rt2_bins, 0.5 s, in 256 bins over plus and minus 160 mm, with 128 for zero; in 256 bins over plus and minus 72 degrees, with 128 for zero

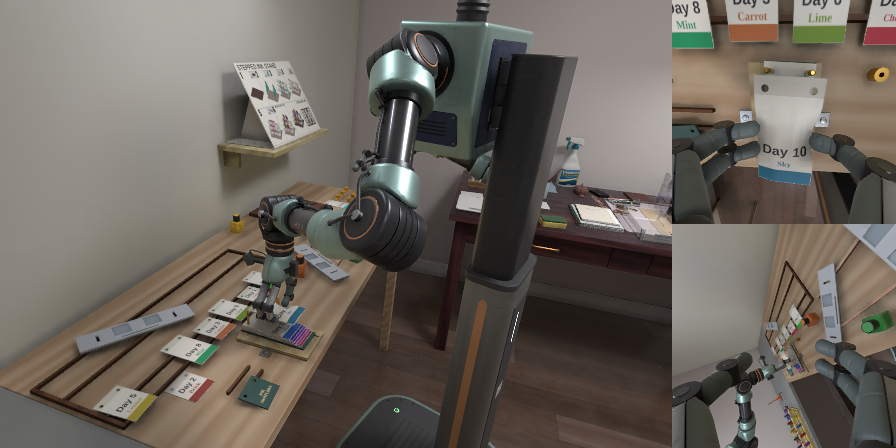R 331 -74 251, 35 79 -50, -30 -41 -86, 67, tips 0 -43 142, 12 41 143, -12 41 143. L 244 371 62, -2 6 -100, 25 -97 -6, 47, tips 0 33 131, 12 -31 131, -12 -31 130. Base. Camera -315 952 615, 54 -75 -39, -80 -60 5

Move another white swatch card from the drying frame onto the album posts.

0 128 128 128 128 128 128 120 128 128 128 128 128 128 128 128 128 140 132 123 129 132 128 164 128 128 128 128 128 128 128 128 128 128 128 128
